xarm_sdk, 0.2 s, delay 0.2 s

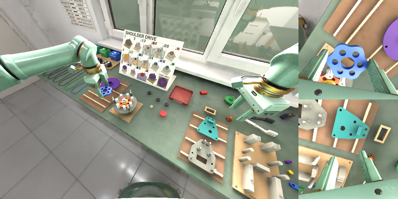R 409 -333 173, -1 0 -100, 100 0 -1, 40. L 585 242 115, 0 1 -100, 100 -10 0, 73. Base. Head 0 51. Camera 212 0 495, 63 0 -78, 0 -100 0
right.set_servo_cartesian([408.6, -332.8, 172.5, -179.3, 0.0, 89.8])
right.set_gripper_position(309)
left.set_servo_cartesian([585.2, 242.4, 115.4, 179.8, -0.4, 84.5])
left.set_gripper_position(562)
base.move(0.0, 0.0, 0.0)
head.move(0.0, 51.0)

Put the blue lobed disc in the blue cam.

right.set_servo_cartesian([408.6, -333.0, 172.5, -179.4, 0.0, 89.9])
left.set_servo_cartesian([552.6, 151.2, 137.0, 180.1, -0.1, 84.5])
left.set_gripper_position(488)
base.move(0.0, -0.1, 0.0)
